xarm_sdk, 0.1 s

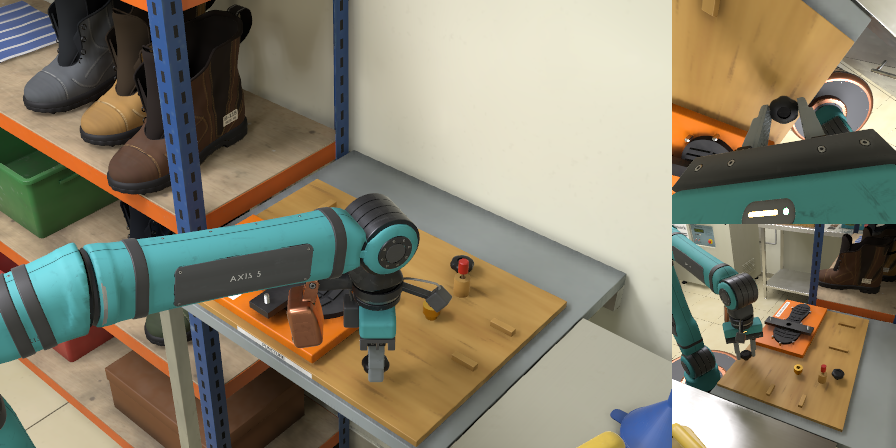R 482 -81 58, 0 0 -100, -61 -79 0, 37. Camera -135 -809 981, 49 65 -58, 79 -61 -1
arm.set_servo_cartesian([481.7, -80.9, 58.4, 179.8, 0.0, -37.9])
arm.set_gripper_position(287)

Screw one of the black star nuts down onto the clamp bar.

arm.set_servo_cartesian([506.6, -24.1, 83.3, 179.8, 0.0, -28.9])
arm.set_gripper_position(211)
